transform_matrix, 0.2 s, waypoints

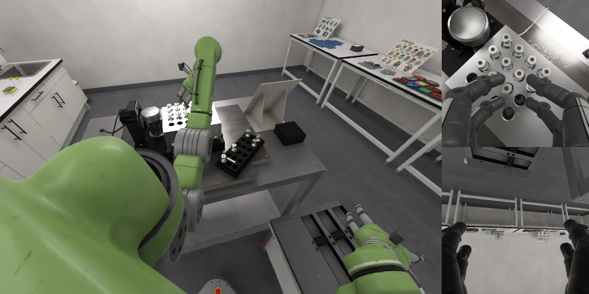R 500 -168 1178, 79 -22 -57, 28 96 0, 126, tips 18 -74 147, 18 74 147, -18 74 147, -18 -74 147. L 493 609 1281, -7 50 -87, 99 14 0, 27, tips 18 22 146, 18 -22 147, -18 -22 146, -18 22 147. Base. Head 42 46. Camera 93 57 1680, 52 46 -72, 67 -74 0
right matrix: -0.552 0.275 0.787 0.500 0.159 0.961 -0.225 -0.168 -0.819 0.001 -0.574 1.178; gripper: 0.126; thumb: 0.018 -0.074 0.147; index: 0.018 0.074 0.147; middle: -0.018 0.074 0.147; ring: -0.018 -0.074 0.147
left matrix: -0.117 0.991 -0.070 0.493 0.857 0.136 0.496 0.609 0.501 -0.002 -0.865 1.281; gripper: 0.027; thumb: 0.018 0.022 0.146; index: 0.018 -0.022 0.147; middle: -0.018 -0.022 0.146; ring: -0.018 0.022 0.147
base: 0.000 0.000 0.000
head: 0.732 0.803

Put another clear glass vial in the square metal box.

right matrix: -0.551 0.272 0.789 0.500 0.145 0.962 -0.230 -0.168 -0.822 -0.012 -0.570 1.178
left matrix: 0.004 1.000 -0.001 0.534 0.866 -0.003 0.500 0.570 0.500 -0.003 -0.866 1.289; middle: -0.018 -0.022 0.147; ring: -0.018 0.021 0.146
base: 0.000 0.000 0.001
head: 0.727 0.801
